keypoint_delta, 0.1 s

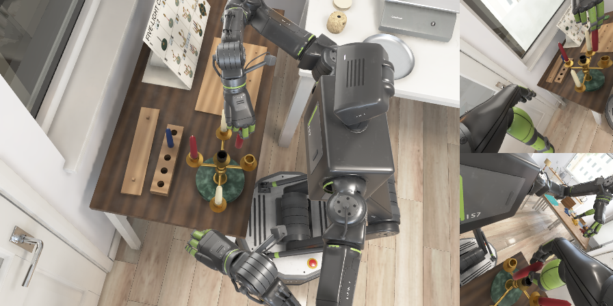R 88 1084 563, -1 100 0, 29 1 -96, 11, tips 15 34 124, 24 60 125, 6 59 124, -10 42 56, -22 42 51. L 23 1049 209, 0 100 0, 76 0 -65, 96, tips 15 12 123, 21 -106 124, 4 -106 125, -13 -107 122, -28 -104 102. Base. Camera 1448, 4 91 41, 100 -5 0

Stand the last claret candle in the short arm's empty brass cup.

R527506471502500490500500511t502512497i499493498m500495498r500499501l500500500 L499501499 B500500500
